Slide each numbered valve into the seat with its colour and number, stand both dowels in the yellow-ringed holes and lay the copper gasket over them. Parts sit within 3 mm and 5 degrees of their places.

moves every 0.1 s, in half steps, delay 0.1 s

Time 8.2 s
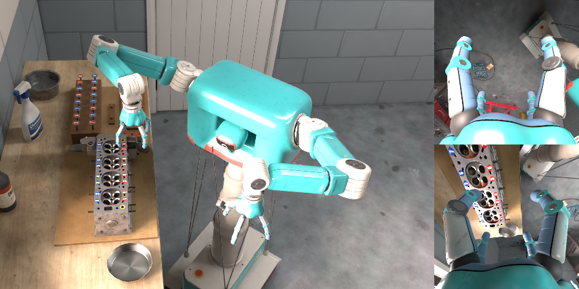C543 R445784556500600500569500428099t500443623i555500623m500555623r445500623e414739616 L545785466499600499415500553126t500573623i573500623m500427623r427500623e613743481

R408522593500530500500t500506500i489500500m500489500r511500500
R410522595500530500500t500507500i489500500m500489500r511500500
R413522598500532502500t500508500i495500500m500495500r505500500
R419522601502532502500t500509500i495500500m500495500r505500500
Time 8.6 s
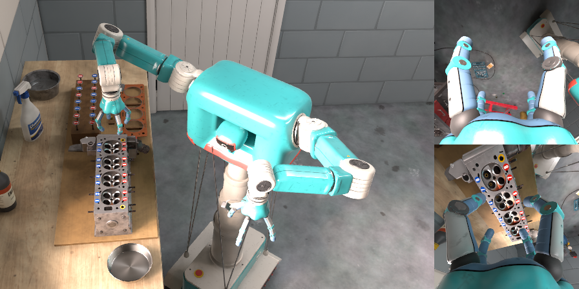C543 R425789576501600500550500414079t500450623i543500623m500543623r457500623e413743644 L547785465500600499415500553126t500573623i573500623m500427623r427500623e617743482

R422522604502532500500t500509500i497500500r503500500
R426524609500532500500t500501500i494500499m500494499r506500499 L500498500
R431524612500532500500t500513498i477500494m500477494r523500494
R437522613500532500500t500504499i495500499m500495499r505500499
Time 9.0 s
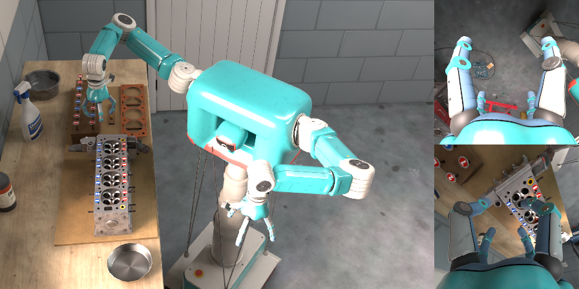C543 R408795600500600500528500404066t500458623i538500623m500538623r462500623e422745668 L547785465500600499415500553126t500573623i573500623m500427623r427500623e616743482

R438522616500532502500t500502500i504500501m500505501r496500501e557504567
R444524619502532502500e555506559
R448524618500532500500e553502548
R449524622500532500500e549500539
